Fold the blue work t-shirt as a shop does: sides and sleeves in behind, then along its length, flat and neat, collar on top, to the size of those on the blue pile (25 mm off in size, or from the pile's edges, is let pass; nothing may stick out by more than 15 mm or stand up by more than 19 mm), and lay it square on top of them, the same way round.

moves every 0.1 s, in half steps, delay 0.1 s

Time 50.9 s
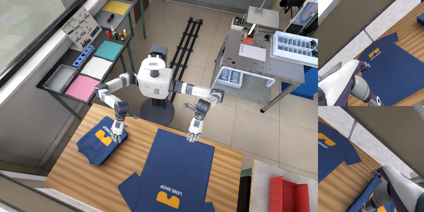C562 R437762340500600499466500406096t515488623i521606624m504606625r487607622l472604602e393749418 L553757341500600500534500594096t515512623i521394624m504394625r487393622l472396602e609756412

R458500519502508500500 L457500483500508500500 B500500521
R456500519502510500500 L457498483500508502500 B500500521
R454500517500510500500 L454500481500510502500 B500500522
R452500518500510500500 L452500481500510500500 B500500522
R451500520500510502500 L450502482500510500500 B500500523
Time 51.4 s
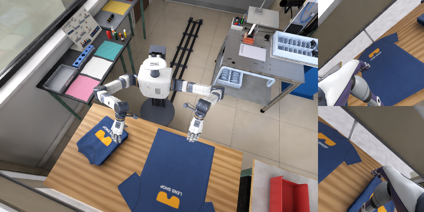C562 R437762340501600500465500406096t515488623i521606624m504606625r487607622l472604602e391750414 L554757341500600500534500594096t515512623i521394624m504394625r487393622l472396602e609751417

R449500520500510500500 L450500482500510500500 B500500524
R449500520500510500500 L450500480500510500500 B500500524
R449498520500510500500 L448500478500510500500e470482476 B500500524
R449500520500510500500 L446500478500510500500 B500500525
R447500523500510500500 L448500480500510500500 B500500525
